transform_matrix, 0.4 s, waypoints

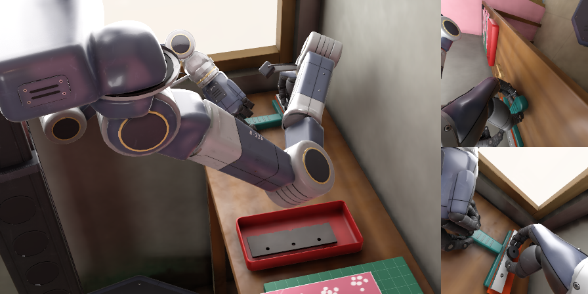R 506 93 849, 0 -1 -100, 19 98 -1, 34, tips 15 22 124, 24 71 125, 6 71 126, -10 41 66, -21 40 59. L 399 115 822, 64 2 -76, 10 99 11, 27, tips 16 -25 124, 24 -67 125, 6 -66 125, -10 -43 56, -22 -42 51. Base. Camera -40 -807 1638, 28 70 -66, 92 -40 -3
right matrix: -0.981 0.191 0.004 0.506 0.191 0.981 -0.008 0.093 -0.005 -0.007 -1.000 0.849; gripper: 0.034; thumb: 0.015 0.022 0.124; index: 0.024 0.071 0.125; middle: 0.006 0.071 0.126; ring: -0.010 0.041 0.066; little: -0.021 0.040 0.059
left matrix: -0.758 0.099 0.645 0.399 0.149 0.989 0.024 0.115 -0.635 0.114 -0.764 0.822; gripper: 0.027; thumb: 0.016 -0.025 0.124; index: 0.024 -0.067 0.125; middle: 0.006 -0.066 0.125; ring: -0.010 -0.043 0.056; little: -0.022 -0.042 0.051
base: 0.000 0.000 0.000

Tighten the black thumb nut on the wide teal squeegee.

right matrix: -1.000 -0.026 -0.003 0.506 -0.026 1.000 -0.001 0.095 0.003 -0.001 -1.000 0.850; thumb: 0.015 0.023 0.124; index: 0.024 0.070 0.125; ring: -0.010 0.040 0.066; little: -0.021 0.039 0.060
left matrix: -0.758 0.098 0.645 0.399 0.148 0.989 0.024 0.115 -0.635 0.114 -0.764 0.822; gripper: 0.012; thumb: 0.019 -0.059 0.111; index: 0.021 -0.050 0.120; middle: 0.005 -0.049 0.118; little: -0.021 -0.041 0.051
